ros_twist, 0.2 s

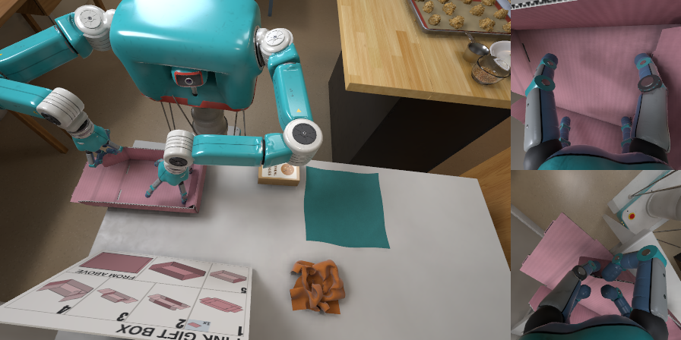R 385 -210 812, -1 1 -100, -7 100 1, 6, tips 0 0 123, 19 0 91, 0 19 91, -19 0 91. L 440 3 792, 3 -35 -94, -75 61 -25, 126, tips 0 73 123, 72 0 124, 0 -73 123, -73 0 123. Base. Camera 726 267 1488, -47 -1 -88, -13 99 5

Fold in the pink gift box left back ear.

right_twist: {linear: {x: 0.046, y: 0.050, z: 0.004}, angular: {x: 0.00, y: 0.00, z: 0.00}}
right_gripper: {position: 0.006}
right_thumb: {thumb_x: 0.000, thumb_y: 0.000, thumb_z: 0.000}
right_index: {index_x: 0.000, index_y: 0.000, index_z: 0.000}
right_middle: {middle_x: 0.000, middle_y: 0.000, middle_z: 0.000}
right_ring: {ring_x: 0.000, ring_y: 0.000, ring_z: 0.000}
left_twist: {linear: {x: 0.000, y: 0.000, z: 0.000}, angular: {x: 0.00, y: 0.00, z: 0.00}}
left_gripper: {position: 0.126}
left_thumb: {thumb_x: 0.000, thumb_y: 0.000, thumb_z: 0.000}
left_index: {index_x: 0.000, index_y: 0.000, index_z: 0.000}
left_middle: {middle_x: 0.000, middle_y: 0.000, middle_z: 0.000}
left_ring: {ring_x: 0.000, ring_y: 0.000, ring_z: 0.000}
cmd_vel: {linear: {x: 0.000, y: 0.000}, angular: {z: 0.00}}
